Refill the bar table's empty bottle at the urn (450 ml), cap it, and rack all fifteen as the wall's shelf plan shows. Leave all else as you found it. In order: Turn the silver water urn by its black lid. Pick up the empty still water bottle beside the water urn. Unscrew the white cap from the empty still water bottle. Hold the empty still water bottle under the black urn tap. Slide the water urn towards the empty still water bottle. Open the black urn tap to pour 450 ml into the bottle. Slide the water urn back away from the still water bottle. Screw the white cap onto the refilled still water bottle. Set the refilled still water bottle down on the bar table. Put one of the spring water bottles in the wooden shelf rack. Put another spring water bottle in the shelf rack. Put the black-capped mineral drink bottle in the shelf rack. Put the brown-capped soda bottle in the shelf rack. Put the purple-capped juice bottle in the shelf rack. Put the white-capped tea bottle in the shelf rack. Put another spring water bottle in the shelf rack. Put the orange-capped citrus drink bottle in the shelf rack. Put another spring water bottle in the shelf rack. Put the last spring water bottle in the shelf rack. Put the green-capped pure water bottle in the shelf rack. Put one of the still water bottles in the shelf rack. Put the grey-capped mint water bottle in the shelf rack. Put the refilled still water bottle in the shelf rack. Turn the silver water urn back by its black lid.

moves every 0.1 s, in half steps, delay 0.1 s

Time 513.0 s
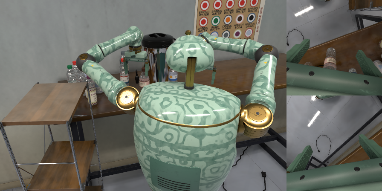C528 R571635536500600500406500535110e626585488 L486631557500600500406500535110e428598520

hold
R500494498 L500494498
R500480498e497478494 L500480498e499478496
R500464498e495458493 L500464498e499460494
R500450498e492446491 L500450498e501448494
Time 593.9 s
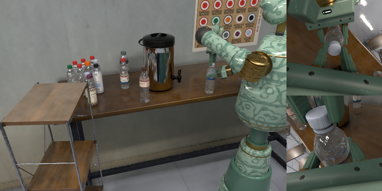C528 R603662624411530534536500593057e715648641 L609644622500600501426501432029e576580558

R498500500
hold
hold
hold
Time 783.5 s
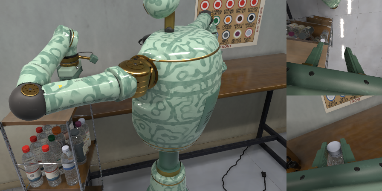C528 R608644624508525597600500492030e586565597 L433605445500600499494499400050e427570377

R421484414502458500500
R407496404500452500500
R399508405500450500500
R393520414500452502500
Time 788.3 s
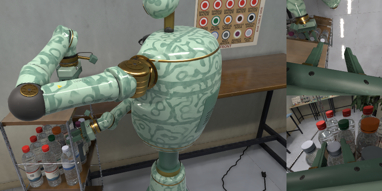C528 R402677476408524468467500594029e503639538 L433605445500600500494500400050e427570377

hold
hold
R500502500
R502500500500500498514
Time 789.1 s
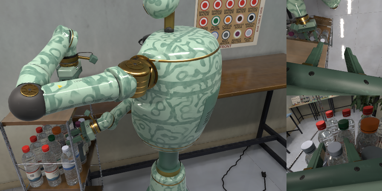C528 R402677476409525468467500594044e503639538 L433605445500600500494500400050e427570376

R528494510 L502494500501486496500
R551486526498502500503 L502488498504472489500
R556468556498510500500e537504577 L502482498507456483500
R548450581498516498503e538496585 L504478497507446481500
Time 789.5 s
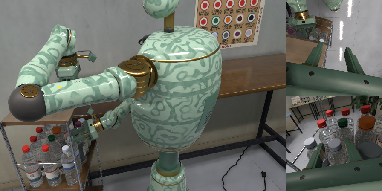C528 R407676478408525468467500595047e507640544 L433604445504600501504501400050e428571376

R539438601498520498500e543490586 L501476496507440479500
R535434612498524498500 L501476496508438476500
R533430614498526498500 L502478500507438479500
R533430614498528498505 L505480503505438481500
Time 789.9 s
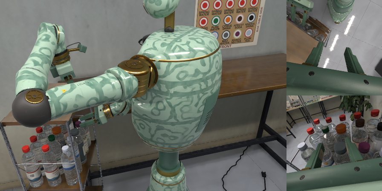C528 R416664498405526481481502598050e516638562 L433599444517598512546503411050e432572371

R533430616497528496500 L508482509501438484500
R534430618497528494503 L508484513497438484500
R536430618497528494500 L511486516494438487500
R538430617497528492503 L516490522492438487500
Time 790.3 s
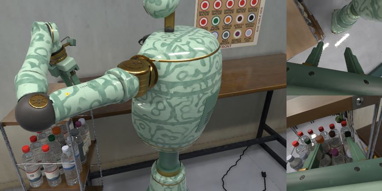C528 R425648526404529501503505600058e528633579 L434595446521595524584495446050e434573369

R539430615496528490500 L518494525488438488500
R539428615496528490503 L521496529484436488500
R541430615496530488500e530452548 L522498533482436491500
R541430615494530487503 L524498533480438491500e468482542
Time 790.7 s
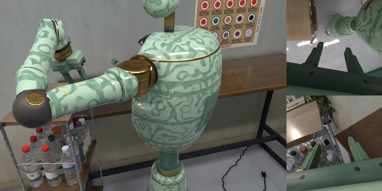C528 R433633550409536518522507597064e536624589 L438594452518595524598483490050e429571375

R543430614493530485500 L526498532480438489500
R543430614496528487503 L526498532482436489500
R543428614496526488500 L526498532482436491500
R543428612496524490503 L525498530480436491497
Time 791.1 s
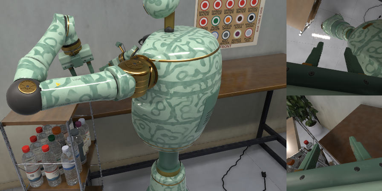C528 R442619573418546534542508591070e544611598 L443593459516597519590478538050e422568385

R543430612499524492500 L525496530480436489497
R541430613499522494503 L526496532482436489500
R539430611499518496500 L526498532482438491500
R539430611500516498500 L526498532480438491500
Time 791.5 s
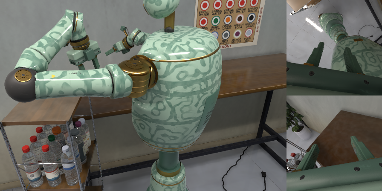C528 R450606594426550545555507583076e551601603 L448593465517598513565479573047e417566394

R541430613502514500500 L524498535482436491500
R539432611502514500505 L523500539482436491500
R536434606502514502500 L516504546485436492500
R535438600502512502500 L509508553487436494500
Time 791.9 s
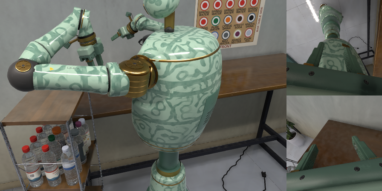C528 R459589621432550554564506576081e562589605 L453593474519598508518489598047e412565411

R528450581502510500500 L502510561488436498500
R519462556 L499514567490436500500
R511480529502504502500 L492518576490434502500
L485520582492434503500
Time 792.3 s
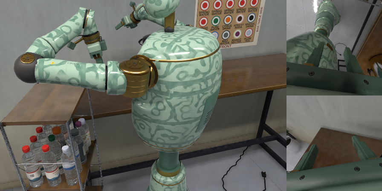C528 R464580636435550558569505573081e564586605 L453595488518598508471498596047e411565426

L477516581493434505500
R500500498500500500500 L470512578493434505500
L465506573493434505500
L462500567493434505500
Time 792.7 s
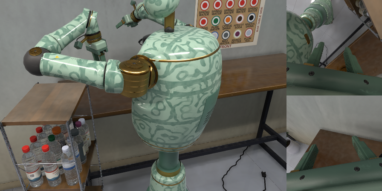C528 R464580637435549559569505572081e564586605 L449599503512599508434502575047e412565437

L457490560495434505500
L452484553495434505500
L445476546495434505500
L440470540494434503500
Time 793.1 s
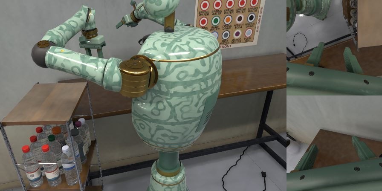C528 R464580637435549559569505572081e564586605 L440597516506600506406504535047e415562447

L439468538494434503500
L441468536494434503500
L443468534494436503500
L445470533494440503500
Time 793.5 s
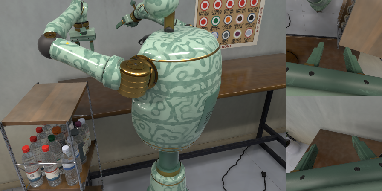C528 R464580637435549559569505572081e564586605 L426590525502600503402503480047e420555456

L456474526494452503500
L468480517496466503500
L483488509500482502500
hold
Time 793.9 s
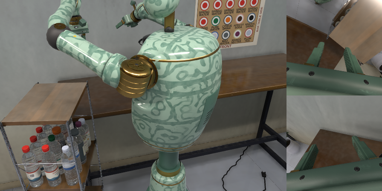C528 R464580637435549559569505572081e564586605 L418586530501600499412501452047e424552462

hold
hold
B500500499
B502497494
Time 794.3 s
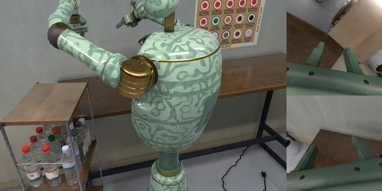C528 R464580636435549558569505572081e564586605 L417586530501600500413501450047e425551462

B504493485
B507488474
L503500506 B510482463
B513477453
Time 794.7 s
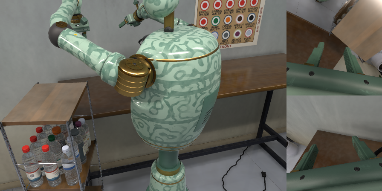C528 R471579641438549561572505569081e569586606 L419586537501600500411501454047e424551469

B515473445
B517470437
B518466430
B519463425
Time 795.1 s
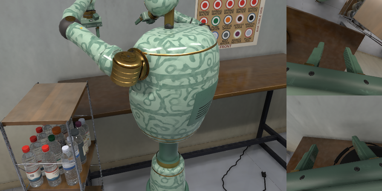C528 R499580661448549570582505557081e591586610 L432586567501600500405501468047e426551498

B520462422
B521461419
B521460418
B521461420
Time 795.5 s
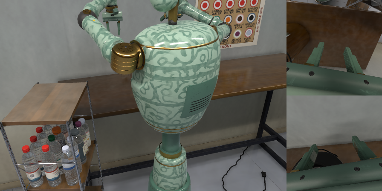C528 R551580682468549581594505534081e631586608 L462586608501600500400501494047e440551548

B520462423
B519464428
B518467433
B516471440
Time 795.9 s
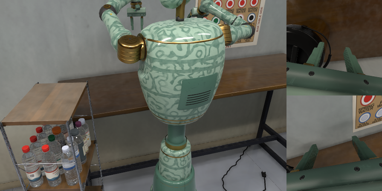C528 R599580689487549586599505512081e659586599 L496586636500600499401500516047e460551582

B514475449
B511480458
B509485468
B506490479
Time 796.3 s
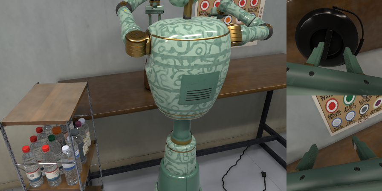C528 R628580688498549587600505499081e672586592 L518586649500600499404500529047e473551597

B503495490
hold
hold
hold
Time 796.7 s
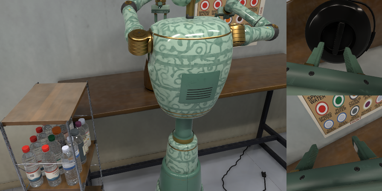C528 R636580686502549587600505495081e677586590 L525586652500600500406500533047e478551602

hold
hold
L501524506500498500500
L497552509500494500497
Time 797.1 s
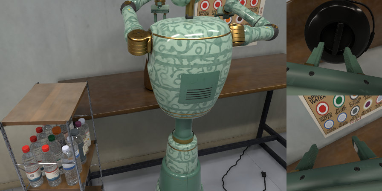C528 R636580686502549587600505495081e677586590 L525586652500600500406500533047e478551602

L496570511500492500500
L496574511502494500500
L499566506
L500552502
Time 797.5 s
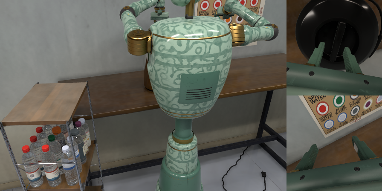C528 R636580686502549587600505495081e677586590 L524599655500600500404500529044e476560604

L500530498500500500500
L500512498500500500464
hold
hold
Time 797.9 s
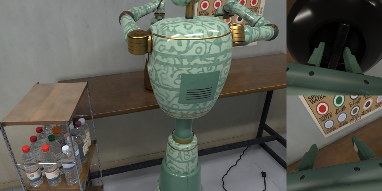C528 R636580686502549587600505495081e677586590 L524607655500600500404500528027e474565605

hold
L510500496500504500500
L508500497500526500500
L508500497500552500500
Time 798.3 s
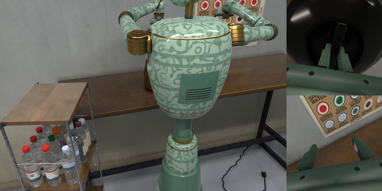C528 R635580686502549587600505495081e677586590 L523607655500600500404500528017e474565605

L510500496498578498500
L510500496498592500500
L508500499500598500500
L508500499500600498500
